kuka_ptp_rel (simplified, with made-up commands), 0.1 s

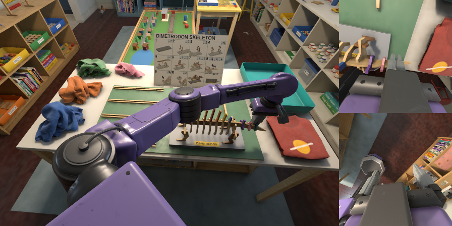R joints 153 6 -53 80 47 -94 -27, 416 -569 379, 0 0 -100, 0 -100 0, 94. L joints 77 9 109 44 -74 -113 113, 652 109 118, 0 1 -100, 69 -72 -1, 5. Torso joints 723. Base. Head 47 50. Camera 102 56 674, 43 47 -77, 74 -68 0

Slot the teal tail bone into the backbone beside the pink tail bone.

L: GRIP(20.0)
